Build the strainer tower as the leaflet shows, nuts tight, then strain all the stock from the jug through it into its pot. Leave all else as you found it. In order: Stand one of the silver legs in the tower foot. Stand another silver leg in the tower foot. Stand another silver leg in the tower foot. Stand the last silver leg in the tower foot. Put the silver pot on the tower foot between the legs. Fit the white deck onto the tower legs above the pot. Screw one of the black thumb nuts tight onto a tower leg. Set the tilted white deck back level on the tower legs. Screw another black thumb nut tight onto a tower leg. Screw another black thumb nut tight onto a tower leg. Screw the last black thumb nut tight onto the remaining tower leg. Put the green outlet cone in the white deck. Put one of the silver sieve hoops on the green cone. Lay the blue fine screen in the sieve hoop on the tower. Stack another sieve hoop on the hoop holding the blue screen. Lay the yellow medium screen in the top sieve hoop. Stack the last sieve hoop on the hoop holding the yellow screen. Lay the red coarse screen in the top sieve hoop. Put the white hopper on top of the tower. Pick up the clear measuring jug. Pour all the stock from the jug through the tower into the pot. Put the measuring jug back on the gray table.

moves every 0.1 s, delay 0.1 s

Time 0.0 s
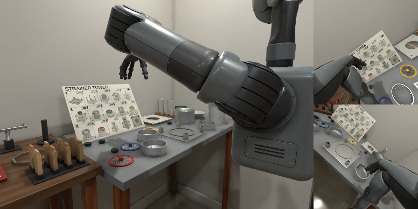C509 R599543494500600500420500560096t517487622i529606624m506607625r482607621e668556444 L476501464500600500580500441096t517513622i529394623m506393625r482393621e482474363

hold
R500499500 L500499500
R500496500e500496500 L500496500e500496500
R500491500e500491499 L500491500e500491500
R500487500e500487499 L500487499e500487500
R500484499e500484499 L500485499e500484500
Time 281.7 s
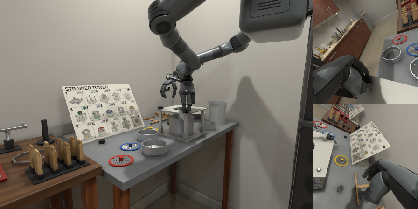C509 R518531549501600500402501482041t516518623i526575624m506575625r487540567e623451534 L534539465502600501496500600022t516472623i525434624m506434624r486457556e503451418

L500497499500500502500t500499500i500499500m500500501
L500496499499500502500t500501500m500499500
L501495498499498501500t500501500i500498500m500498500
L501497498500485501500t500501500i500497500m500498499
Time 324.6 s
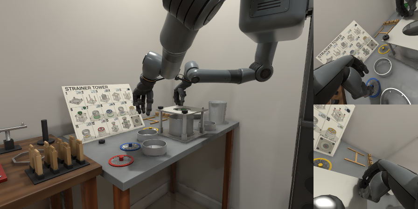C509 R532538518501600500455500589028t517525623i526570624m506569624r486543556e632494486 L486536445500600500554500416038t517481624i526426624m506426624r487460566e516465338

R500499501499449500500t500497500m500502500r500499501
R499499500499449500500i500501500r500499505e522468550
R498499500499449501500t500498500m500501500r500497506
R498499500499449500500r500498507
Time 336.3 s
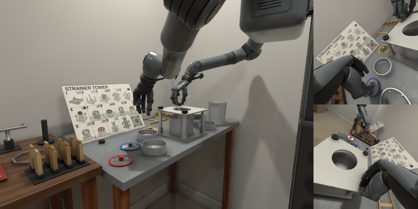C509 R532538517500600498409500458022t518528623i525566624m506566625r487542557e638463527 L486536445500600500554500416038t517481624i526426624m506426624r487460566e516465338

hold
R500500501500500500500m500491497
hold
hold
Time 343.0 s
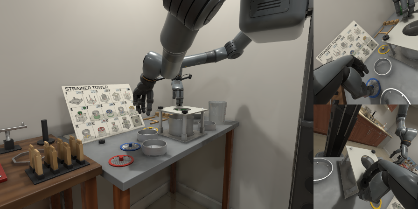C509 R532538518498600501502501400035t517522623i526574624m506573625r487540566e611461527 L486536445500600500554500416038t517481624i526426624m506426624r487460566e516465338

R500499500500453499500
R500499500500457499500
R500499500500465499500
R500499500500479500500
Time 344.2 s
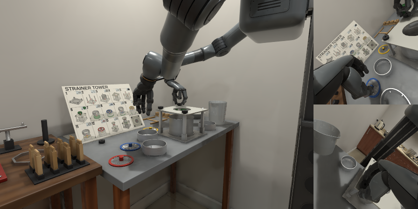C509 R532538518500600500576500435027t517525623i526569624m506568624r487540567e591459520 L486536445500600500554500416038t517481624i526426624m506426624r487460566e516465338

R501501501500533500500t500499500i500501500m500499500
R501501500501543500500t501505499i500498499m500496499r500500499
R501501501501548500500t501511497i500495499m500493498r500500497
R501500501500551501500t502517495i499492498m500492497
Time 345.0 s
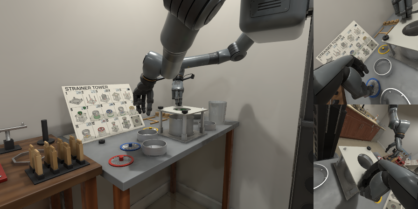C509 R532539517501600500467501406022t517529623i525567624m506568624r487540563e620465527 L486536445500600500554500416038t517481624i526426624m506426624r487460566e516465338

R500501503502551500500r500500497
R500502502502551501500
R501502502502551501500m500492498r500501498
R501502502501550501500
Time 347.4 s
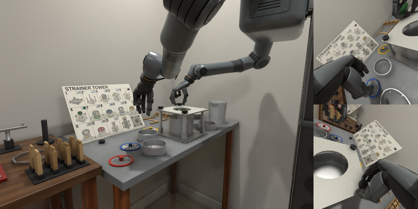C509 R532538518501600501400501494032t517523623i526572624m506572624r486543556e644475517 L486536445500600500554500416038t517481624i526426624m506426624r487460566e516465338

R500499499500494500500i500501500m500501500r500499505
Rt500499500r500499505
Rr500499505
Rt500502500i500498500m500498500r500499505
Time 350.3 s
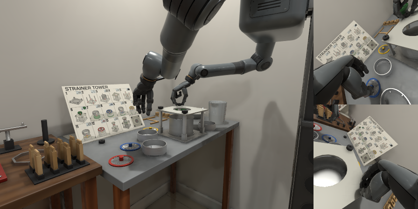C509 R531538516499600499401499515020t515527623i525564625m506564624r487542557e645480510 L486536445500600500554500416038t517481624i526426624m506426624r487460566e516465338

R501501499501517500500
R501500499500517500500t507532488i499483494m500483493
R501501499500517500500t506536485i498481493m500482492
R500501499501517500500t507539482i498479492m500480490
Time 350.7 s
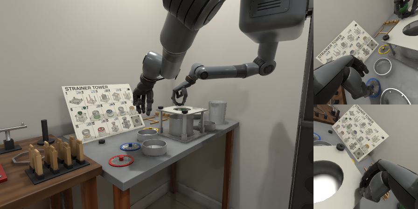C509 R531538517499600500408500540020t516527623i525564625m506564624r486543557e644486501 L486536445500600500554500416038t517481624i526426624m506426624r487460566e516465338

R500501499501517500500t506539482
R501501499500517499500
R501501499500517499500
R500501499500517500500
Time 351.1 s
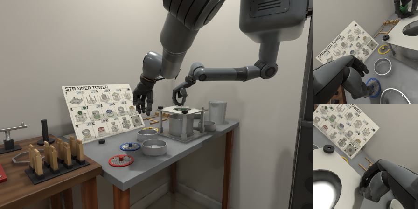C509 R531538517499600500422499562020t516528623i525564625m506564624r486543557e641491493 L486536445500600500554500416038t517481624i526426624m506426624r487460566e516465338

R501501499500517500500
R501501498500516499500
R501501498500516499500
R500501498500517500500
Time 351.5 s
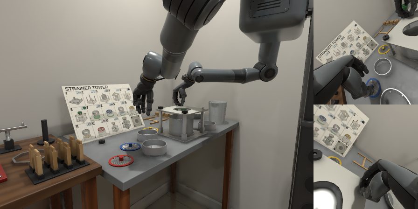C509 R531538517499600500440500580020t516528623i525564625m506564624r486543557e637494486 L486536445500600500554500416038t517481624i526426624m506426624r487460566e516465338

R501501498501517500500
R501500498500517499500
R501500498500517499500
R500501498500516499500
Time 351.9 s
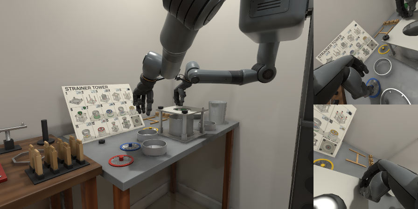C509 R531538517499600500463499593020t516528623i525564625m506564625r486543557e631496480 L486536445500600500554500416038t517481624i526426624m506426624r487460566e516465338

R501501498500510500500
hold
R501500498
hold
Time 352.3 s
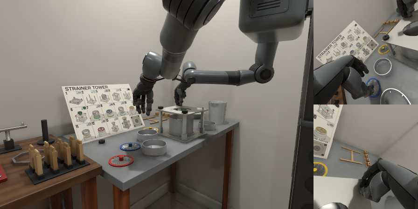C509 R531538517499600501478499598020t516528623i525564625m506564625r486543557e627496477 L486536445500600500554500416038t517481624i526426624m506426624r487460566e516465338

Rt506530489i499483494m500484493
R501500498499500499500t502511497i499494498m500494498e500499505
Rt500499500i500501500m500501500e500498508
R502499498499501499500t500499500i500501500e500498508
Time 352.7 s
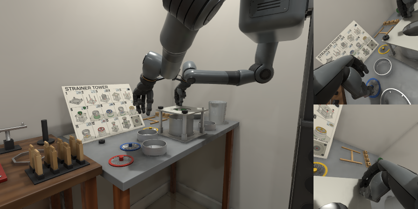C509 R531538517499600501478499598021t516528623i525565625m506565625r486543557e627496478 L486536445500600500554500416038t517481624i526426624m506426624r487460566e516465338

R502499498499498498500t500498500i500501500m500501500e502498509
R501500499499484499500t500498500i500501500m500501500e513498510
R501500500499468499500t500495500i500503499m500504499r500499501
R501500500499456500500t501494500i501505499m500506499r500499505
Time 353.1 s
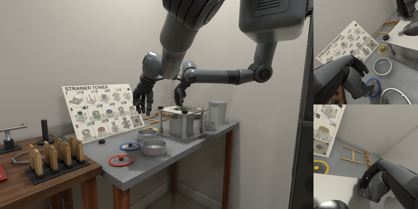C509 R532538517501600500470500595026t516526623i525569625m506568625r486543557e629495481 L486536445500600500554500416038t517481624i526426624m506426624r487460566e516465338

R500500501499449500500i500505500m500506499r500497507
R500500501499448500500t501498501i500503500m500503500r500498507e529476548
R499499502498447500500i500500501m500499500r500499505
R499499502498446500500i500499500m500499500r500500503
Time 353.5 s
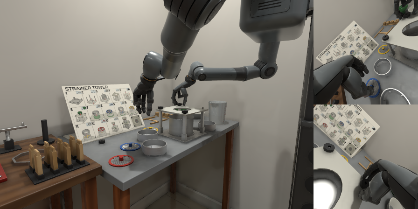C509 R532538516502600501415501553037t517520623i526574625m506574624r487540563e642489497 L486536445500600500554500416038t517481624i526426624m506426624r487460566e516465338

R499499500498447500500i500497500m500499500
R500499501498448500500r500500501
R500499503498449500500
R499498503498450500500e468470528
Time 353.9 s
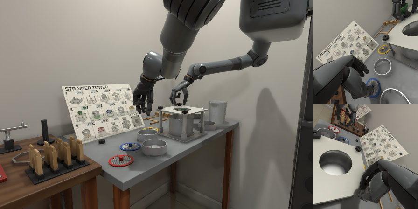C509 R532538516501600502403502476036t517520624i526573625m506573624r487540566e642471521 L486536445500600500554500416038t517481624i526426624m506426624r487460566e516465338

R499498501498451500500
R499497499498449500500
R499497499498448500500
R498497499498451500500
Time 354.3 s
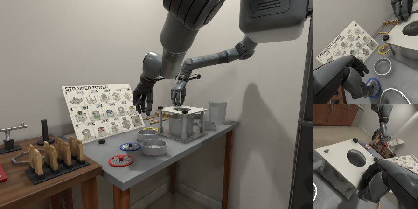C509 R532539517500600502445502417036t517520624i526572625m506573624r487540567e627462529 L486536445500600500554500416038t517481624i526426624m506426624r487460566e516465338

R499498499499458499500
R499498500499473499500
R500499500499489500500
R501499500500498500500
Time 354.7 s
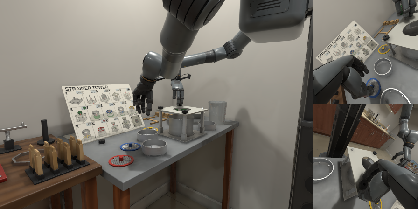C509 R532538517499600501501501400036t517520624i526572625m506573624r487540567e610461527 L486536445500600500554500416038t517481624i526426624m506426624r487460566e516465338

hold
Rt500502500i500497500m500499500
R499501500t500506500i499494500m500495500
R499502500500500499500i499494500
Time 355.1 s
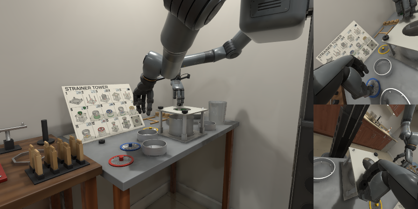C509 R532538517499600501503501400035t517521624i526572625m506573624r487540567e610461527 L486536445500600500554500416038t517481624i526426624m506426624r487460566e516465338

Rt500505500i499494500m500495500
Rt500505500i500498500m500495500
Rt500500499m500495500
Rm500495500
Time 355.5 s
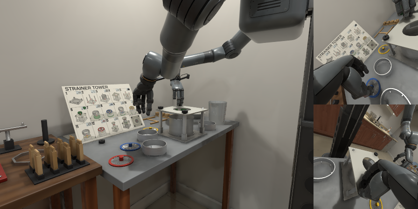C509 R532538517500600501503501400025t517525624i525567625m506567625r487540567e609461527 L486536445500600500554500416038t517481624i526426624m506426624r487460566e516465338

Rt501514497i499491498m500495498r500500499
Rt503528491i499484495m500489495r500500497
Rt503532489i499483494m500487494
Ri499483494r500500497
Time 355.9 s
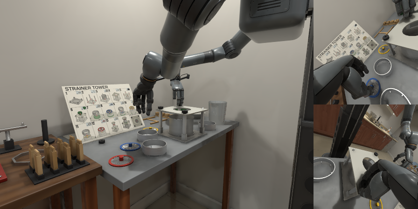C509 R532538517500600501503501400022t516527623i525566625m506564624r487540565e609461527 L486536445500600500554500416038t517481624i526426624m506426624r487460566e516465338

Rr500500497
Rt504530489r500500497
Rr500500497
hold
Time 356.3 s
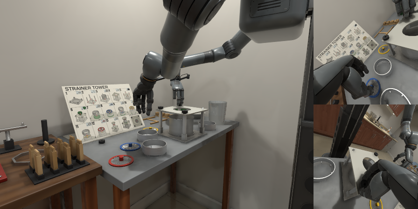C509 R532538517500600501503501400021t515527623i525565625m506564624r487540561e609461527 L486536445500600500554500416038t517481624i526426624m506426624r487460566e516465338

Rr500501497
hold
hold
R500500500500506500500r500501498
R500500500500513500500
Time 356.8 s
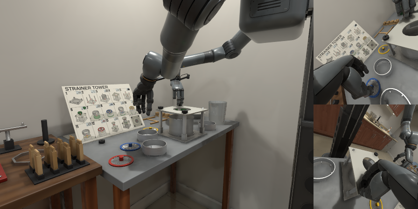C509 R532538517500600501503501400021t515527623i525565625m506564624r487541558e609461527 L486536445500600500554500416038t517481624i526426624m506426624r487460566e516465338

R501500500500516500500
R501500501500517500500
R501500501500517500500
R501500501500517500500
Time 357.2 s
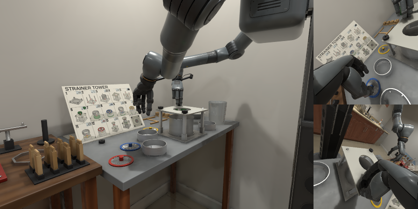C509 R532538517500600500481500402021t514528623i525565625m506564624r487542556e615462528 L486536445500600500554500416038t517481624i526426624m506426624r487460566e516465338

R500500500501517500500t508534486i498481493m500485493r500501500
R500500500501517500500t508538484i498479493m500483492
R501501501500517501500i498479492
R501501501500517501500t507531488i499483494m500487494
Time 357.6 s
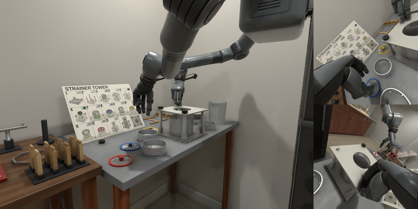C509 R532538517501600500456501410020t514528623i525565625m506564624r486543556e623463528 L486536445500600500554500416038t517481624i526426624m506426624r487460566e516465338

R500501500501517500500t508531488i498482494
R500501501501517500500t509535485i498480493m500485493
R501501501500517500500t509539482i498478491m500483491
R501501501500517500500t508540481i498476491m500482491
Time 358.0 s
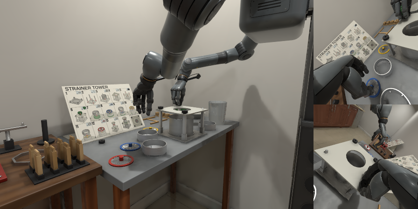C509 R532538517500600500435501424021t515528623i525566625m506564624r486543556e629463528 L486536445500600500554500416038t517481624i526426624m506426624r487460566e516465338

R501501500500513500500
R501501500500509500500
R500501501501506500500
R500501501501506500500
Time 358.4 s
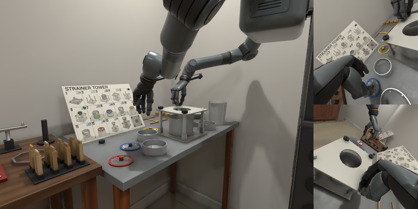C509 R532538517500600499421500439020t513529623i525566625m506564624r486543556e634464527 L486536445500600500554500416038t517481624i526426624m506426624r487460566e516465338

R500501501500506500500
R500501501500506500500
R500501501501506500500
R500501501501506500500
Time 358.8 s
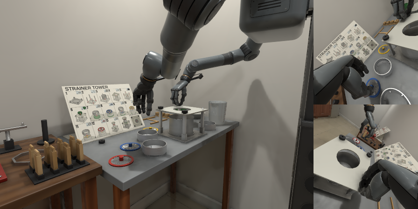C509 R532538517500600500416500446020t513529623i525566625m506564624r486543556e636464527 L486536445500600500554500416038t517481624i526426624m506426624r487460566e516465338

R500501501500506500500t511540481
R500501501500506500500
R500501501501506500500
R501501501501506500500
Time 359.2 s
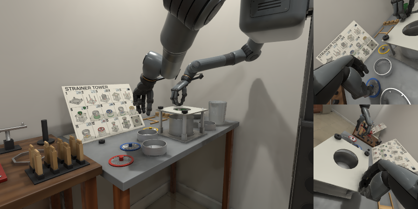C509 R532538517500600500411500454020t514529623i525566625m506564624r486543556e638465526 L486536445500600500554500416038t517481624i526426624m506426624r487460566e516465338

R501501501500506500500
R500501501500506500500
R500501501500506500500
R500501501501506500500
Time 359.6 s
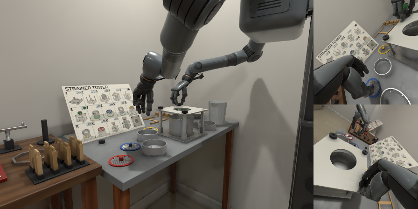C509 R532538517500600500408500461020t514529623i525566625m506564624r486543556e639466525 L486536445500600500554500416038t517481624i526426624m506426624r487460566e516465338

R500501501501506500500
R501501501500506500500
R500501501500506500500
R500501501501506500500
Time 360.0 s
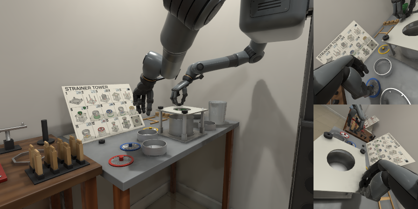C509 R532538517500600500405500469020t514529623i525566625m506564624r486543556e641468524 L486536445500600500554500416038t517481624i526426624m506426624r487460566e516465338

R501501501501506500500
R500501501500506500500
R500501501500507500500t512540481
R501501501500507500500
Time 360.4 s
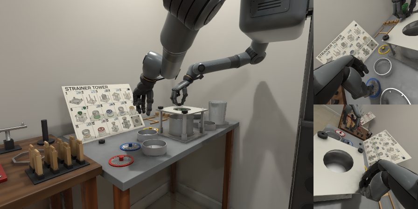C509 R532538517500600500403500476020t513529623i525566625m506564624r486543556e642469522 L486536445500600500554500416038t517481624i526426624m506426624r487460566e516465338

R501501501500506500500
R500501500501506499500
R500501500501507499500
R501501500500507500500
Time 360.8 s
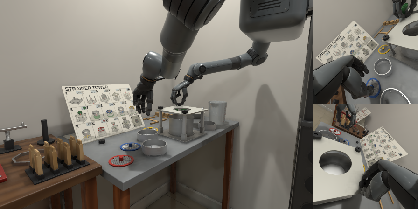C509 R532538517500600500401500485020t514529623i525566625m506564624r486543556e643472520 L486536445500600500554500416038t517481624i526426624m506426624r487460566e516465338

R500500500500500500500
hold
hold
hold
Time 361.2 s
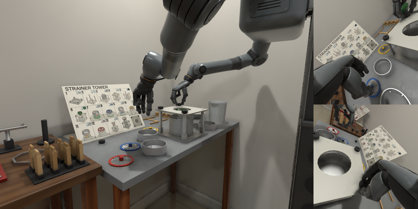C509 R532538517500600500401500487020t514529623i525566625m506564624r486543556e643472519 L486536445500600500554500416038t517481624i526426624m506426624r487460566e516465338

hold
Rt512539482i498476491m500483492
Rt506520494i499488497m500492497
Rt499500500i500500501m500500501
Rt500499500i500501500m500501500
Rt500499500i500501500m500501500
Rt501499499i500502499m500502499
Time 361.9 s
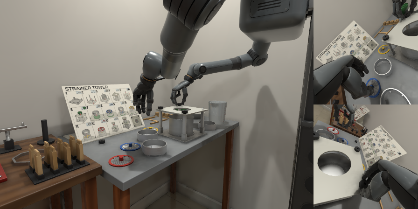C509 R532538517500600500401500487024t513526623i525568626m506566625r486543556e643472519 L486536445500600500554500416038t517481624i526426624m506426624r487460566e516465338

Rt501498499i500503499m500503499
Rt502491500i501508499m500509500r500498504
Rt502493500r500499505
Rt502495501i500503500m500504501r500499505
Rt501500500i500499500r500499506
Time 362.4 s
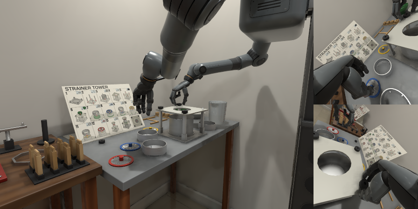C509 R532538517501600500401501487038t515520623i526575625m506573624r487542559e643472519 L486536445500600500554500416038t517481624i526426624m506426624r487460566e516465338

R500492500 L499494501500498500500
R500481500r500499504 L497484502500495500500
R498477502500501500500 L489475505500491500500
R496480503500502501500 L479470510500488500500
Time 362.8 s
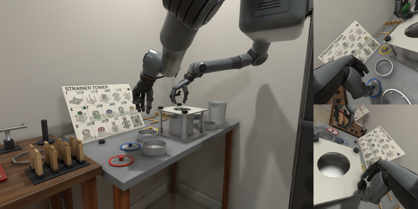C509 R532534517500600500401500487038t516520623i526574625m506574625r487540565e644471520 L485533446500600500557500418038t517481624i526426624m506426624r487460566e515465338

R490485510500504501500 L472469512500487500500
R482492520500508502500 L469472511499487501500
R476495531500512504500 L471478508499489501500
R474495539500515505500 L478483505500492500500
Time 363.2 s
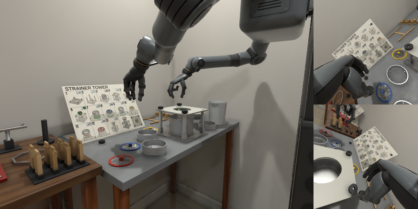C509 R527528521499600500400499494038t516520623i526574625m506574625r487540566e641471521 L474520450500600500571500430038t517481624i526426624m506426624r487460566e511465344

R476493545500516505500 L488489502500495500500
R480491548501517505500 L496495500
R486489549502517505500
R492487551502517505500 L500500499
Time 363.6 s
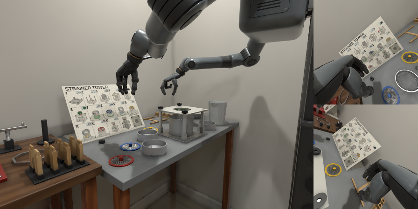C509 R516525541492600501402492518038t516520623i526574625m506574625r487540566e633473521 L468515451500600500577500436038t517481624i526426624m506426624r487460566e509464347

R498485552502516505500
R503483550503516505500 L500500500
R509481549503517504500
R514480547503517504500
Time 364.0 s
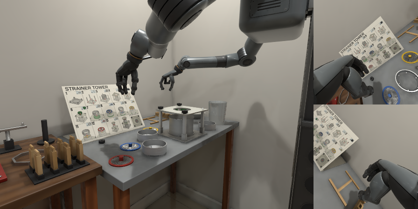C509 R515517566485599507412483544038t516520623i526574625m506574625r487540566e629472521 L468515451500600500577500436038t517481624i526426624m506426624r487460566e509464347

R518480544504516504500
R520481540504515504500
R519483532503513503500
R516486522502510502500
